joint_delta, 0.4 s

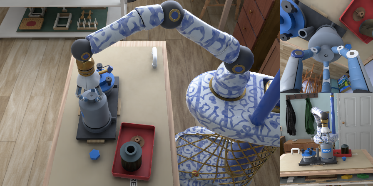R joints -1 53 42 63 -34 75 -62, 608 220 1022, 1 1 -100, -20 98 1, 34, tips 0 -25 146, 20 12 146, -22 13 146. Torso joints 581. Base. Camera 268 817 1874, 14 -60 -78, -97 -23 0

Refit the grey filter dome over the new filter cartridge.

R501502499503499495501486t500522489i471487483m530482481
